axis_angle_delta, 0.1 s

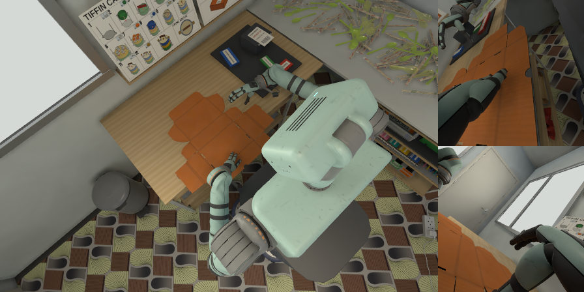R 483 -167 843, 13 70 -70, 28 65 70, 81, tips 13 -14 101, 18 84 105, 4 85 105. L 280 74 766, -6 8 -99, -57 82 10, 24, tips 46 -87 62, 22 -120 81, 4 -127 88. Base. Camera 67 208 1764, 32 -17 -93, -66 -75 -9

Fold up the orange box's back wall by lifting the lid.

right position: 2.5 -0.2 0.4; rotation: 0.66 0.73 -0.18 14.7; gripper: 7.8; thumb: 0.0 0.7 0.3; index: 0.0 -0.2 0.0; middle: 0.0 -0.3 0.0
left position: 0.0 0.0 0.0; rotation: -0.28 0.96 0.08 0.1; gripper: 2.4; thumb: 0.0 0.0 0.0; index: 0.0 0.1 0.0; middle: 0.0 -0.2 -0.3
base: 0.0 0.0 0.0
